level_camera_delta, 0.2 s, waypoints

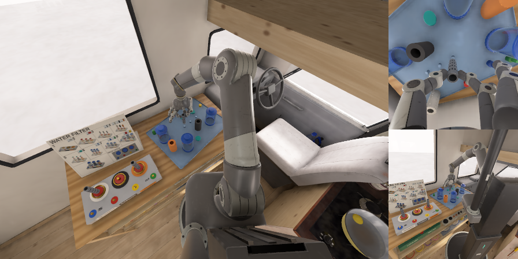R -82 738 606, 0 100 0, -98 0 -21, 19, tips 0 -24 175, 30 97 175, 0 19 178, -30 100 175. Base. Camera 898, 0 84 55, 100 0 0

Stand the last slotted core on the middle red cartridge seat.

R493450492499501500485t500508497i500498501m500485495r500500500 B500500500
